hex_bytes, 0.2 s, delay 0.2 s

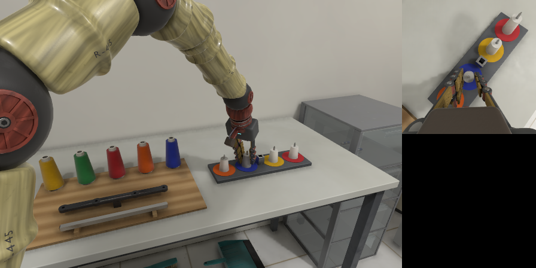R 152 455 751, 20 92 32, 84 1 -54, 29. Camera 506, -1 43 90, 100 2 0

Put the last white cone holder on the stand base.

7F67FE7FB8007F080173B
